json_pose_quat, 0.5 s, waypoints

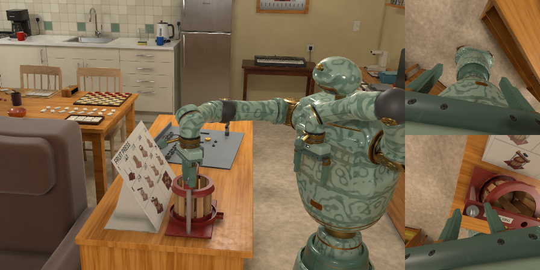R 639 -115 211, 1 0 -100, -12 -99 0, 44. L 288 73 226, 0 0 -100, 0 -100 0, 110. Base. Camera 1256 973 832, -49 -80 -35, -86 52 2
{"right": {"position": [0.639, -0.115, 0.211], "rotation": [0.001, -0.998, 0.062, -0.006], "gripper": 0.044}, "left": {"position": [0.288, 0.073, 0.226], "rotation": [0.001, -1.000, -0.001, 0.001], "gripper": 0.110}, "base": [0.000, 0.000, 0.000]}

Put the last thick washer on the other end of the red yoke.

{"right": {"position": [0.640, -0.116, 0.228], "rotation": [-0.004, -0.998, 0.066, -0.007], "gripper": 0.048}, "left": {"position": [0.288, 0.072, 0.226], "rotation": [0.000, -1.000, -0.001, 0.000]}}
